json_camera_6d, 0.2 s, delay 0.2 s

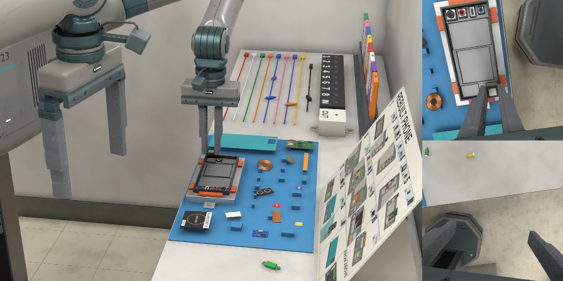R -170 37 961, 1 90 44, -43 40 -81, 128. L 0 18 1592, 0 90 44, -99 -7 15, 19. Base. Camera 768, -1 -90 -44
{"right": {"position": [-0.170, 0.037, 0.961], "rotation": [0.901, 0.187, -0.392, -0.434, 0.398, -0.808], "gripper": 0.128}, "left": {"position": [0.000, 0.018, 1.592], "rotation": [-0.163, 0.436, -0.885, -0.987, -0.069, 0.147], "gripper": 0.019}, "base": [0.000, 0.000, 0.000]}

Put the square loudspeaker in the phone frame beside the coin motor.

{"right": {"position": [-0.171, 0.037, 0.961], "rotation": [0.901, 0.186, -0.392, -0.434, 0.399, -0.808], "gripper": 0.128}, "left": {"position": [0.000, 0.020, 1.593], "rotation": [-0.163, 0.436, -0.885, -0.987, -0.069, 0.148], "gripper": 0.011}, "base": [0.000, 0.000, 0.000]}
